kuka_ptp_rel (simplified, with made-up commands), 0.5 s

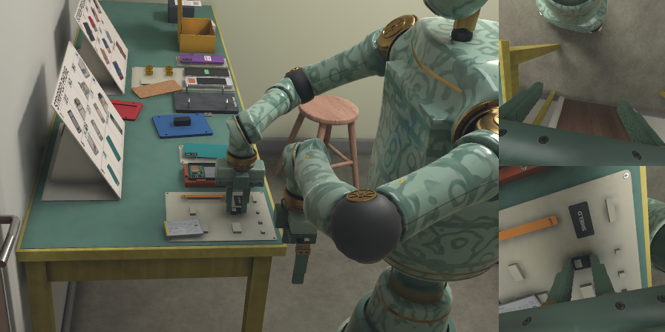R joints 48 38 -66 106 90 -112 6, 409 -179 21, 0 -1 -100, -100 1 0, 26. L joints 92 37 -106 127 103 -93 121, 335 126 118, 0 1 -100, 0 100 1, 110. Torso joints 368. Base. Camera 581 1031 859, -14 -85 -51, -99 10 9

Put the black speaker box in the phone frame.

R: PTP_REL {A1 1.81, A2 1.92, A3 0.04, A4 2.56, A5 3.56, A6 -2.08, A7 1.89}
R: GRIP(23.3)
L: PTP_REL {A1 0.01, A2 -0.03, A3 -0.01, A4 0.02, A5 0.00, A6 -0.01, A7 0.06}
